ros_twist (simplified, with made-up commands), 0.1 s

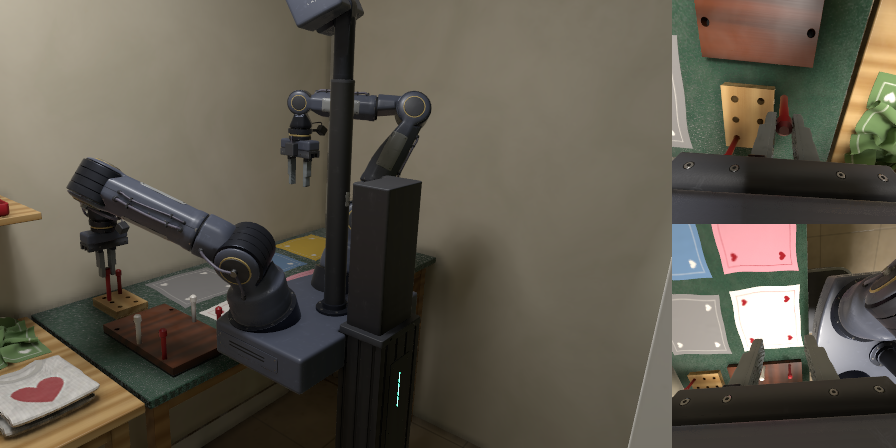R 263 -186 403, 0 0 -100, -100 0 0, 45. L 583 244 155, 1 0 -100, 0 100 0, 17. Base. Camera -712 883 680, 59 -76 -27, -78 -62 4

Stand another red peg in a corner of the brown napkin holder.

right_twist: {linear: {x: 0.000, y: 0.000, z: 0.000}, angular: {x: 0.00, y: 0.00, z: 0.00}}
right_gripper: {position: 0.045}
left_twist: {linear: {x: -0.169, y: 0.058, z: -0.004}, angular: {x: 0.00, y: 0.00, z: 0.00}}
left_gripper: {position: 0.000}
cmd_vel: {linear: {x: 0.000, y: 0.000}, angular: {z: 0.00}}
